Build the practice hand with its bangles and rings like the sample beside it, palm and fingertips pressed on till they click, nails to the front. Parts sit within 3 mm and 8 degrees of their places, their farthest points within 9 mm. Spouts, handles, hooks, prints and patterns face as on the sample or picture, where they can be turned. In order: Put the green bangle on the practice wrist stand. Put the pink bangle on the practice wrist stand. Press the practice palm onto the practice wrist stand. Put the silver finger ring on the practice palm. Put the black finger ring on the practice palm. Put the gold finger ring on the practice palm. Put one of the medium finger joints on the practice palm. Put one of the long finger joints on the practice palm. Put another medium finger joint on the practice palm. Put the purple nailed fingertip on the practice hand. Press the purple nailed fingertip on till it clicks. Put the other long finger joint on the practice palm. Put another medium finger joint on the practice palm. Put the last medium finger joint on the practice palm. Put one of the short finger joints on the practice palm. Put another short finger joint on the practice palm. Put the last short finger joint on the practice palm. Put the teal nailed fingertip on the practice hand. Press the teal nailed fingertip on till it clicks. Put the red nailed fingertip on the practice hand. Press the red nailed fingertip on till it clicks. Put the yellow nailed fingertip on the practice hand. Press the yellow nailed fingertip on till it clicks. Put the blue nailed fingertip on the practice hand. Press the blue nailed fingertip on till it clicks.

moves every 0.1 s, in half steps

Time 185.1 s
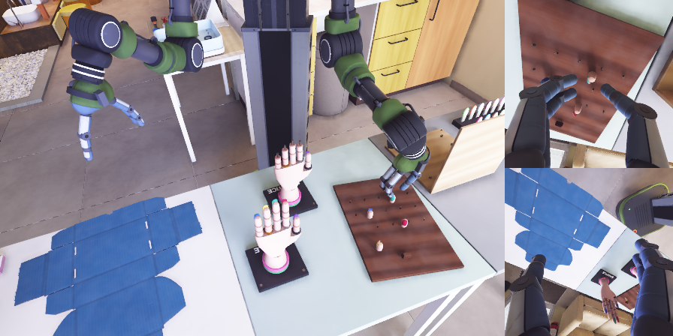C545 R406610393500600501557500582126t500425646i512574647m488574647e438601476 L589680395488599496594512532034t500526646i512475647m488475646e556606473

hold
L501500503
hold
hold
L501508503500498500500t500495500i500505500m500505500
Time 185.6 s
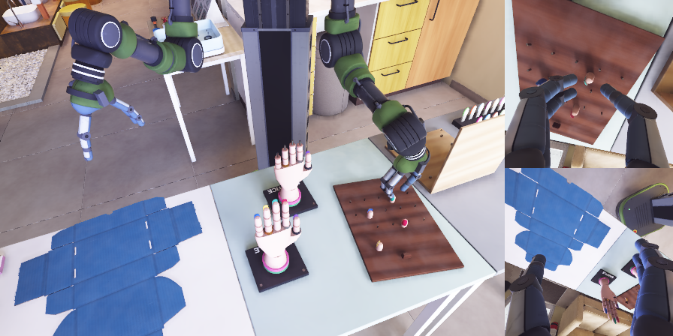C545 R406610393500600501557500582126t500425646i512574647m488574647e438601476 L589681395489599496594512533034t500526646i512475647m488475646e556606473

L501522503499496502500
L501536503t500495500i500505500m500505500
L501546503500494500500t500495500i500505500m500505500
L499542502500496500500t500495500i500505500m500505500
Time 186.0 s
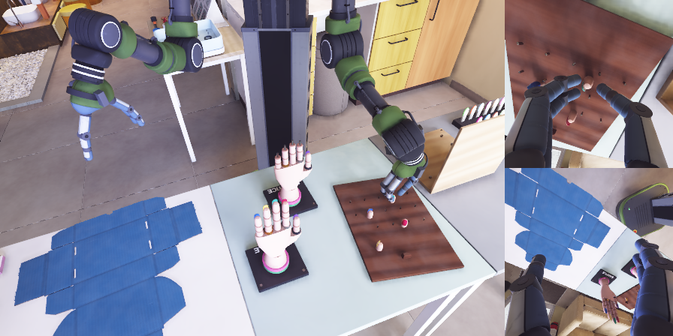C545 R406610393500600501557500582126t500425646i512574647m488574647e438601476 L589687395489599496593512535021t500519646i512481647m488481647e557606472

L499534502t500495500i500505500m500505500
Lt500495500i500505500m500505500
Lt500495500i500505500m500505500
Lt500495500i500505500m500505500
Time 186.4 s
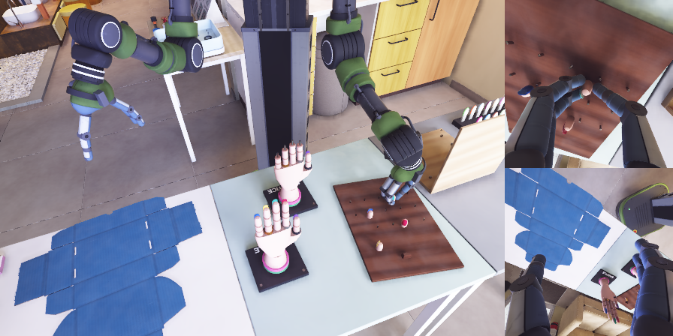C545 R406610393500600501557500582126t500425646i512574647m488574647e438601476 L589691395488599496593512536011t500514646i512486647m488486647e557606471

Lt500495500i500505500m500505500
Lt500499500i500501500m500501500
L501498503t500494497i500504498m500504498
L501482503t500489494i500508496m500508496
L496462503500502500500t500486493i500511495m500511495
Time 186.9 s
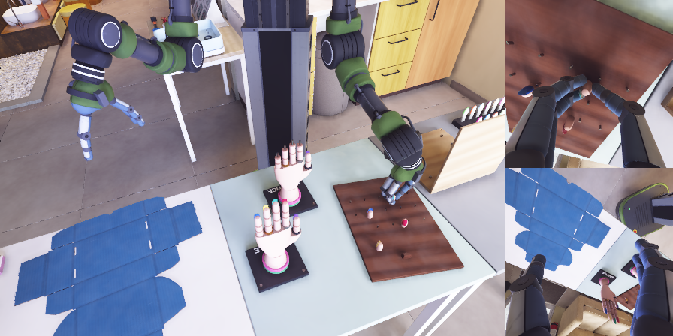C545 R406610393500600501557500582126t500425646i512574647m488574647e438601476 L589691395489599496593512536006t500511645i512488647m488488647e557606471

L484434505500514500500
L467414506500528500500
L450406511500544500500
L439408511500558500500
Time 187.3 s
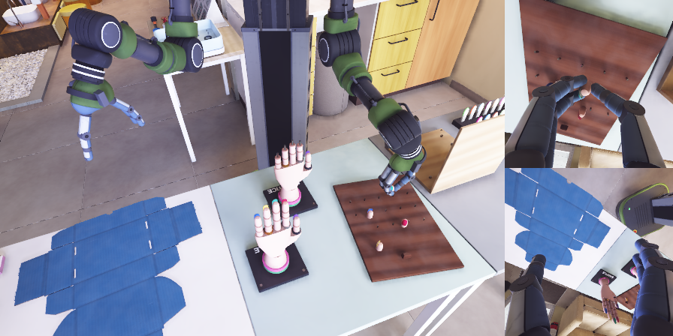C545 R406610393500600501557500582126t500425646i512574647m488574647e438601476 L585678396488599497596512524004t500510644i512489646m488489646e555606477

L432416515500564500500
L428422514500568500500
L426426513499568502500
L423430514499568502500
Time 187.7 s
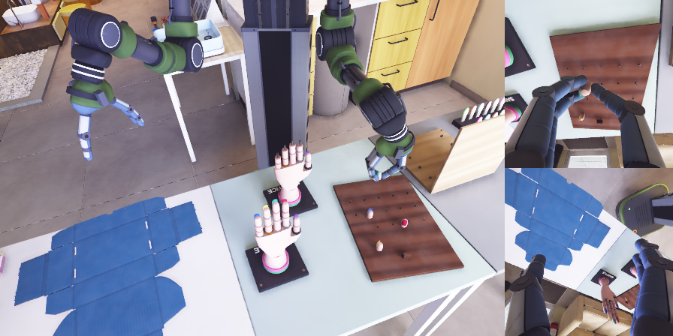C545 R406610393500600501557500582126t500425646i512574647m488574647e438601476 L574665398489599502599512488004t500510644i512489646m488489646e554606485

L420432515499568502500
L418434516500570500500
L418434516500570500500
L416436515502568501500
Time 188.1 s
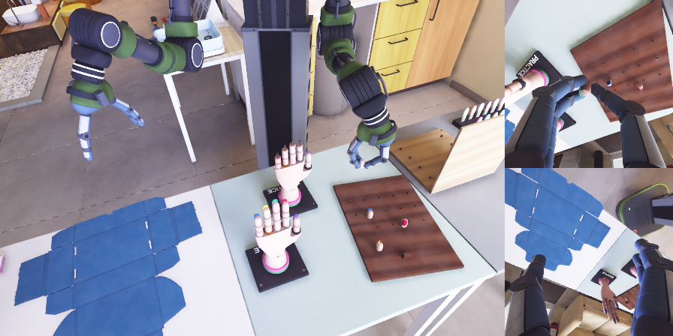C545 R406610393500600501557500582126t500425646i512574647m488574647e438601476 L561654400490599506587511451004t500510644i512489646m488489646e555606491

L416438515501568503500
L416438515501568503500
L415440516499568502500
L412442517499568502500
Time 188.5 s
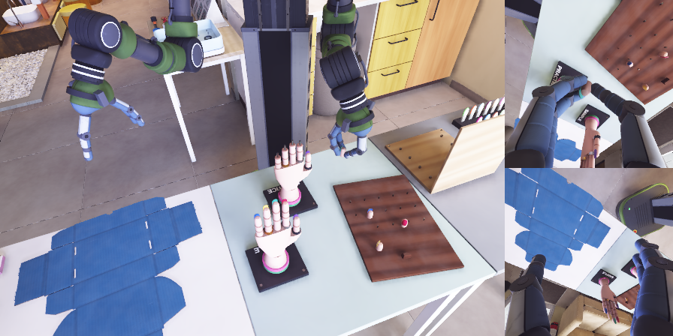C545 R406610393500600501557500582126t500425646i512574647m488574647e438601476 L549646402492599509566512426004t500510644i512489646m488489646e558605493

L411444516500568500500
L411444516502568501500
L411446516502568501500
L410448518501568503500
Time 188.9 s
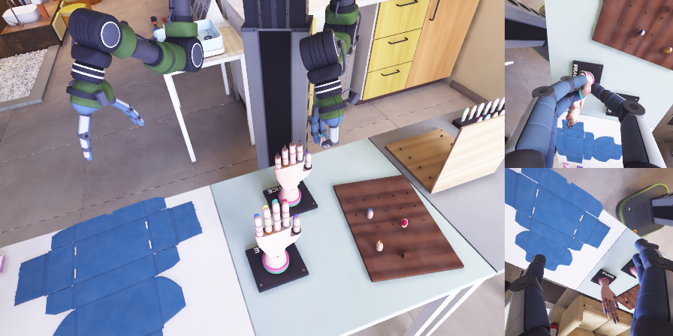C545 R406610393500600501557500582126t500425646i512574647m488574647e438601476 L534637404497599512533512406004t500510644i512489646m488489646e559606491

L406452516501564503500t500489495i500511495
L407458519501558503500
L419472517499542502500
L438488513499526502500
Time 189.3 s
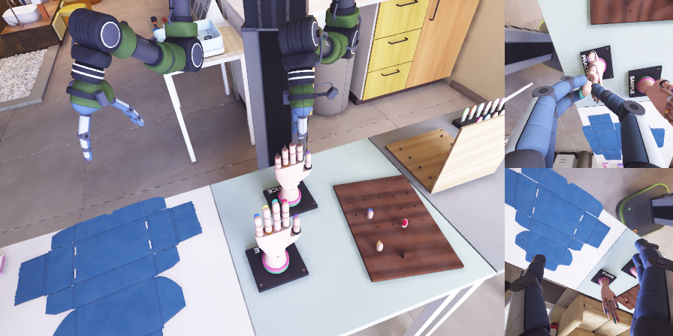C545 R406610393500600501557500582126t500425646i512574647m488574647e438601476 L518629407501599512496512401004t500510645i512489646m488489646e559606485

L463498509
hold
hold
hold
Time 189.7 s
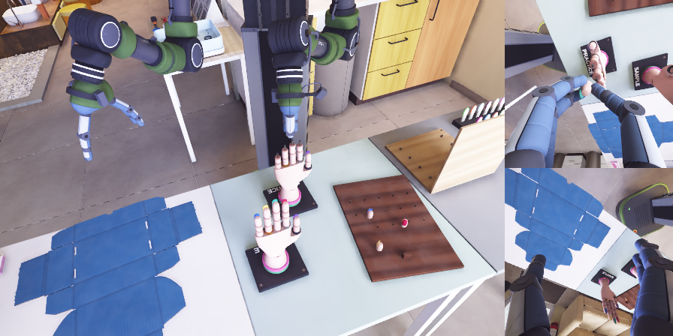C545 R406610393500600501557500582126t500425646i512574647m488574647e438601476 L513628408501599512491512401004t500510645i512489646m488489646e558606484

hold
L502500497
L503502490
L504504484501500498500
L507504483
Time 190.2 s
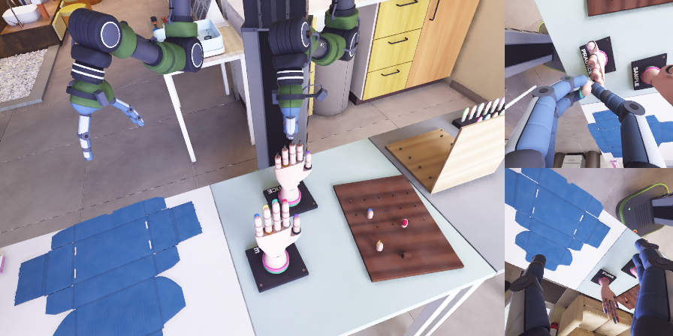C545 R406610393500600501557500582126t500425646i512574647m488574647e438601476 L513629406501599512491512401004t500510645i512489646m488489646e557606483

L505506487
L504508493500498500500
L501512498
L502514501
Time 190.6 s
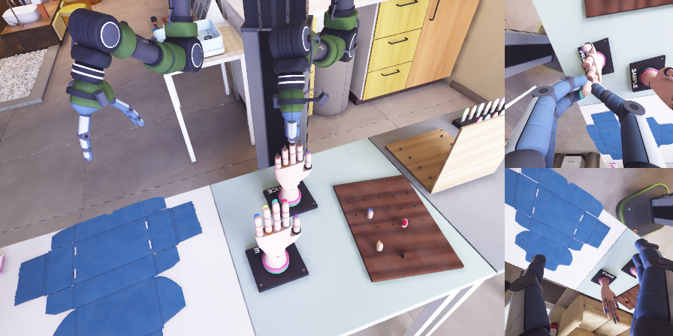C545 R406610393500600501557500582126t500425646i512574647m488574647e438601476 L514630404502599513491513401004t500510645i512489646m488489646e557606482

hold
L502506501
hold
hold
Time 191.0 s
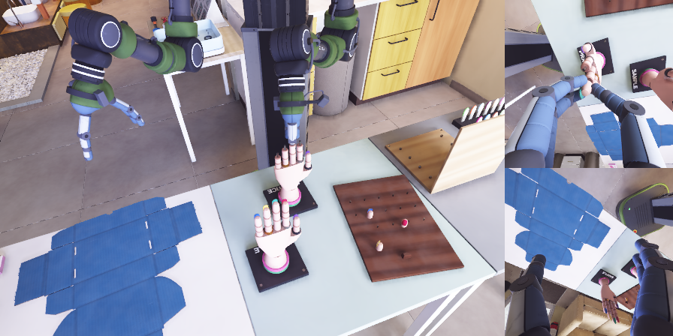C545 R406610393500600501557500582126t500425646i512574647m488574647e438601476 L514631404502599512492513401004t500510645i512489646m488489646e557606483

hold
L501506503
L501512503
L500516504
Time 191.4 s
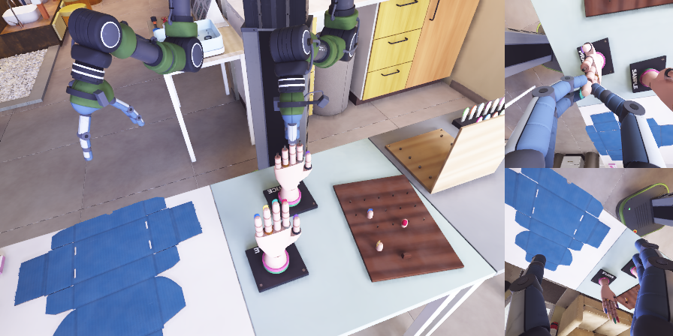C545 R406610393500600501557500582126t500425646i512574647m488574647e438601476 L514632404501599512492513401004t500510644i512489646m488489646e557606483

L500516504
L501512503
L501508503
L502502505
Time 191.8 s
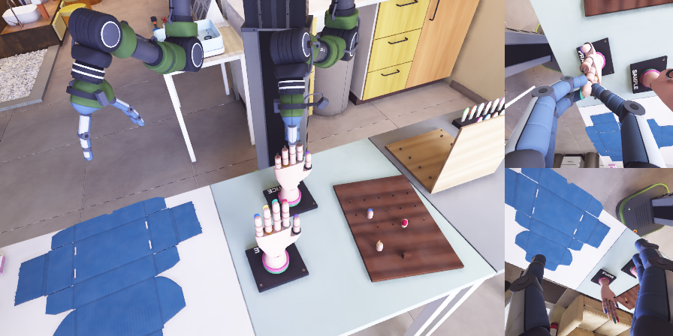C545 R406610393500600501557500582126t500425646i512574647m488574647e438601476 L514633404501599512492512401004t500510644i512489646m488489646e557606483

L502498505
L502496505
hold
hold
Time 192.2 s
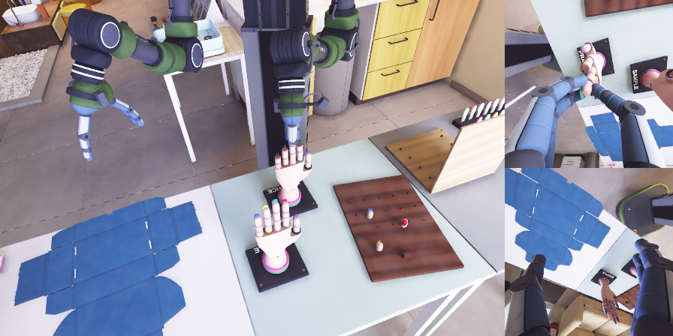C545 R406610392500600501557499582126t500425646i512574647m488574647e438601476 L514633404502599513492513401004t500510644i512489646m488489646e557606483

hold
Lt500494498i500505498m500505498
L500496504t500499500i500500501m500499500
Lt500501500i500498500m500498500
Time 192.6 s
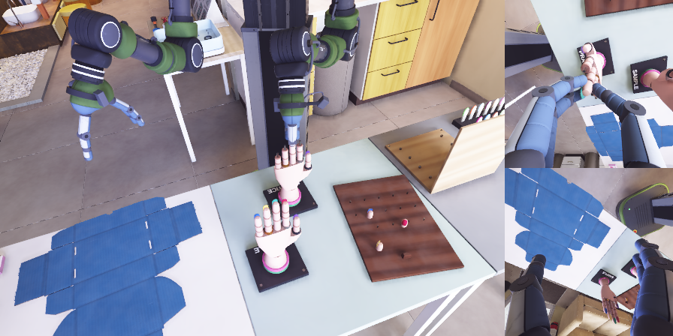C545 R406610393500600501557500582126t500425646i512574647m488574647e438601476 L514633405502599512492512401007t500512645i512489646m488489646e557606483

L501496503t500502500i500497500m500497500
L501486503t500502499m500497500
L501476503m500498500
L501464503
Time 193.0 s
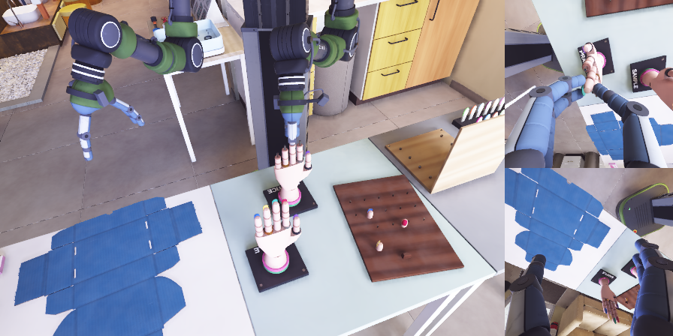C545 R406610393500600501557500582126t500425646i512574647m488574647e438601476 L514630405501599512492512401012t500515645i512486646m488486646e557606483

L502458505
L502462513493500501500
L505470524487500502500t500501500i500499500m500499500
L507484529486500501500t500502501i500498500
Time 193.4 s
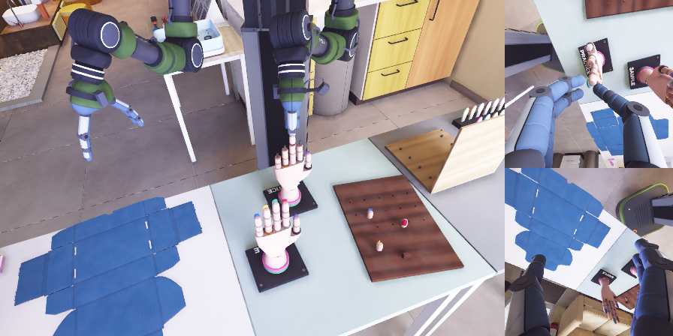C545 R406610392500600501557499582126t500425646i512574647m488574647e438601476 L514625406501600510492510401012t500515644i512486646m488485646e557606483

L505494528487500502500
L503506520
L501512510i500499501m500499501
L501516503t500501500
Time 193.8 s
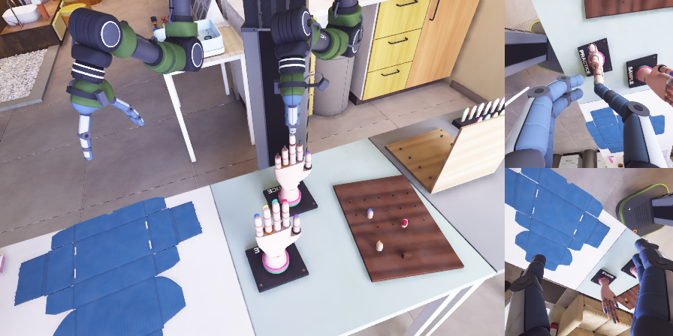C545 R406610393500600501557500582126t500425646i512574647m488574647e438601476 L514626409500600504492504400015t500516645i512484646m488484647e561606488

L502516501
L502514501
L503516504
L503518504500500500500
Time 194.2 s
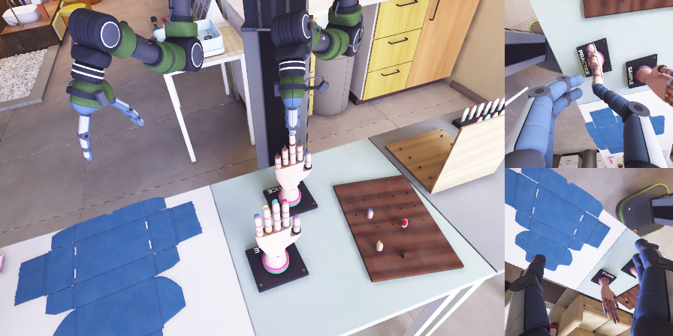C545 R406610393500600501557500582126t500425646i512574647m488574647e438601476 L514627409500600503492503400013t500514644i512484647m488484647e562606489

L501522503t500504503
L501524503t500505503
L501528503
L501526503t500506503
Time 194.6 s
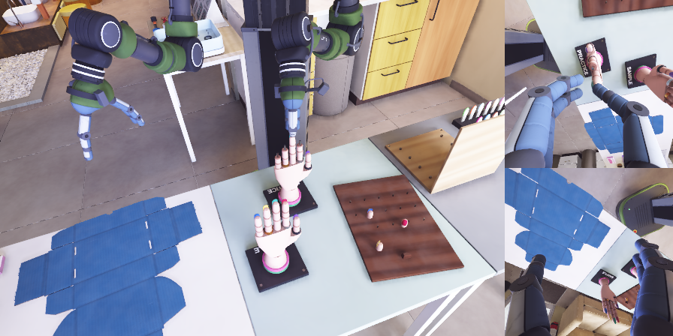C545 R406610393500600501557500582126t500425646i512574647m488574647e438601476 L514628409500600502492502400013t500513644i512484647m488484647e562606490

L501530503
L501534503t500508504
L501536503t500510505
Lt500512505
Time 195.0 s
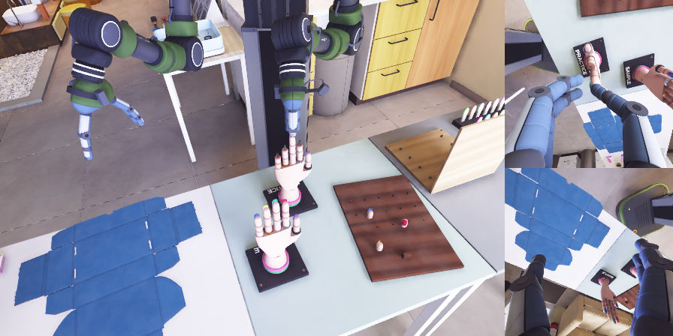C545 R406610393500600501557500582126t500425646i512574647m488574647e438601476 L514628408500600501492501400010t500511643i512484647m488484647e562605490

L502536505t500514506
Lt500515506
Lt500517507
Lt500518507
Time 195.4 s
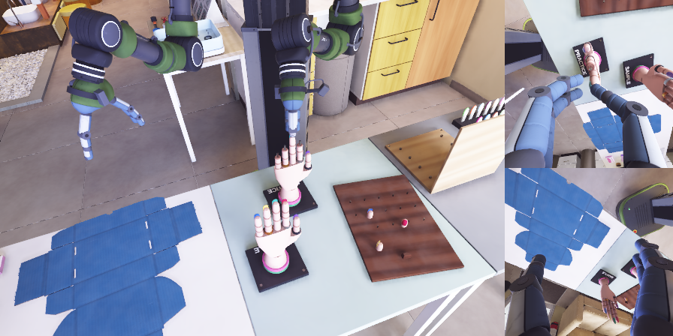C545 R406610393500600501557500582126t500425646i512574647m488574647e438601476 L514628408500600500492500400010t500511643i512484647m488484647e562606490

Lt500519508
L501526507t500530506i500492499m500492499
L501512507t500534506i500491500m500491500
L503494504t500535505
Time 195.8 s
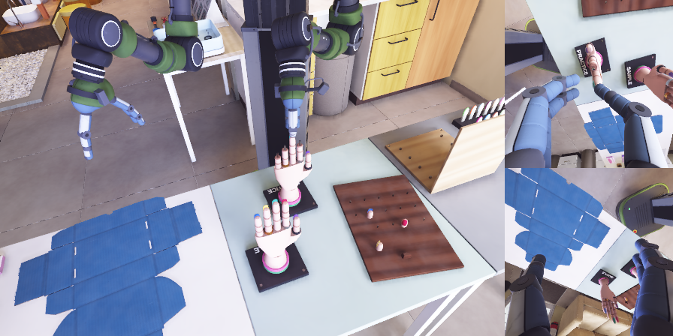C545 R406610393500600500557500582126t500425646i512574647m488574647e438601476 L514628409500600502492502400029t500523646i512477647m488477647e562606490

L504476497t500534504
L516466488503498499500t500502499
L537476484502494501500t500485498
L558502478502484501500t500482498
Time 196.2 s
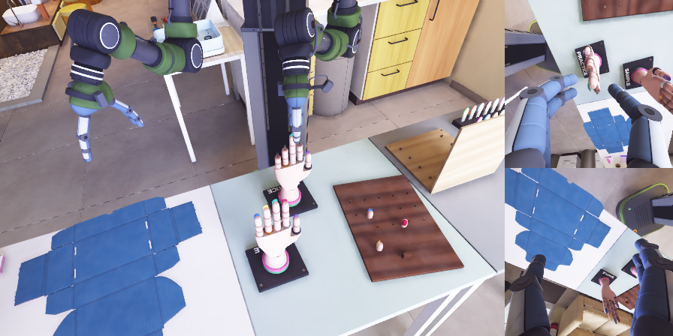C545 R406610392500600501557499582126t500425646i512574647m488574647e438601476 L517625406500600504493504400042t500534647i512475647m488475647e561606488

L576526472502472501500t500489498
L587542464503460499500t500495499
L590552459503454499500
L591556457503452499500
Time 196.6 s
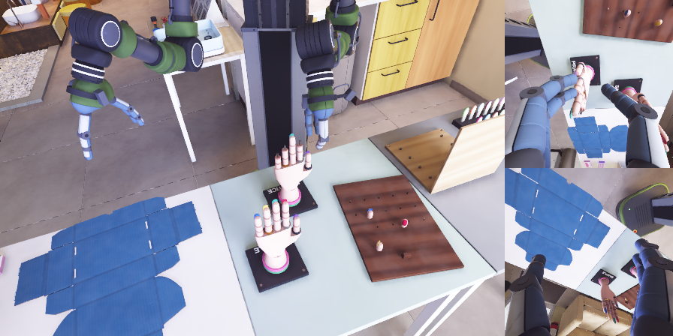C545 R406610393500600501557500582126t500425646i512574647m488574647e438601476 L531632401499600506515506401035t500527646i512475647m488475647e559606490

L590558459503452499500
L589558461501450498500t500499500
L588558462501450498500
L588560462500450500500
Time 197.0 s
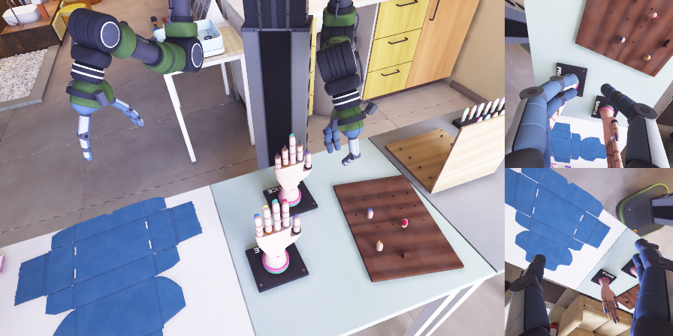C545 R406610392500600501557500582126t500425646i512574647m488574647e438601476 L543640395497600507538507408034t500526646i512475647m488475647e557606489

L586562461502450501500
L586562461502450501500
L585564463502452501500
L586564461502452501500
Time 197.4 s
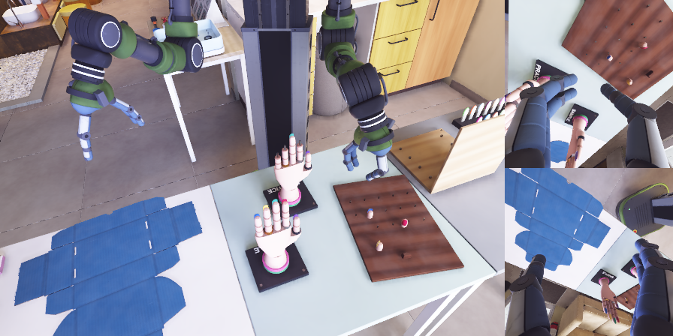C545 R406610393500600501557500582126t500425646i512574647m488574647e438601476 L559652387494600507564509424034t500526646i512475647m488475647e555606483

L585564463502450501500
L583564462502450501500
L582566464500450500500
L582568464500452500500
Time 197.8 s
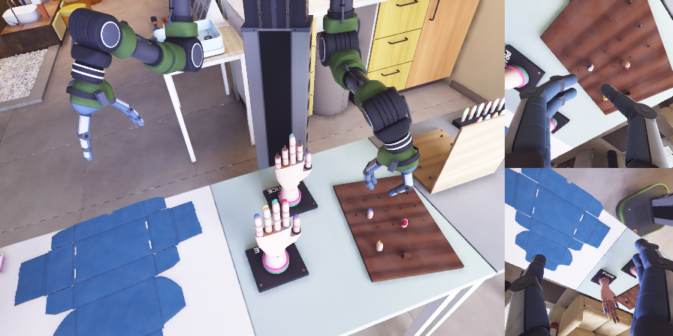C545 R406610393500600501557500582126t500425646i512574647m488574647e438601476 L572662381491599506583511445034t500526646i512475647m488475647e555606475

L581568466502452501500
L580570465502452501500
L577572465500456500500
L565568470500464500500
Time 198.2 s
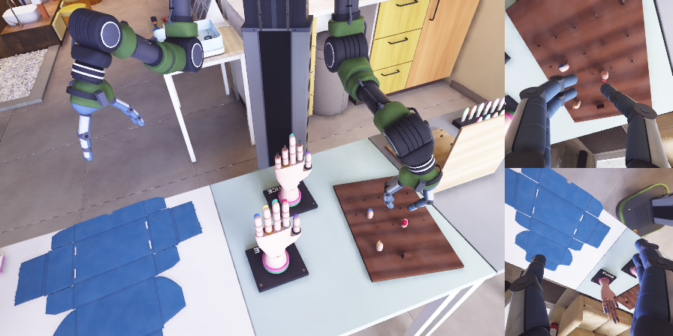C545 R406610393500600501557500582126t500425646i512574647m488574647e438601476 L585674375488599504594512468034t500526646i512475647m488475647e558605464

L549560479500476500500
L532542488
L516524495
L506510501498498499500
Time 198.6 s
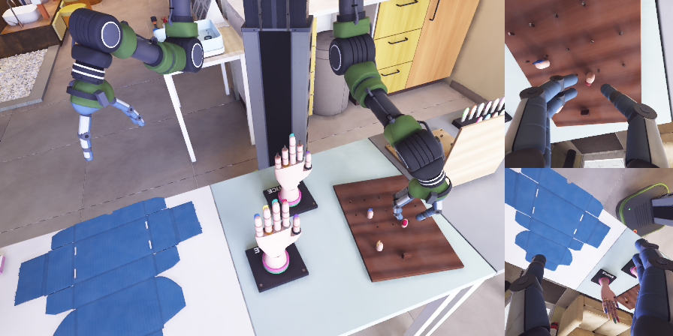C545 R406610392500600501557500582126t500425646i512574647m488574647e438601476 L591681372488599504596513476034t500526646i512475647m488475647e560604457

hold
hold
L499498502
hold
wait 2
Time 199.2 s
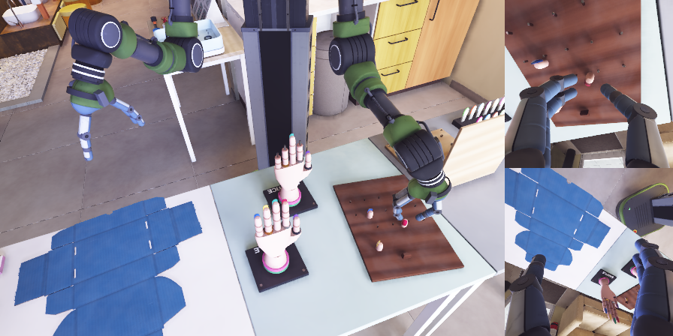C545 R406610393500600501557500582126t500425646i512574647m488574647e438601476 L591681372488599503596512476034t500526646i512475647m488475647e560604457

L497498501
hold
hold
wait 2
L501508503t500494500i500506500m500506500
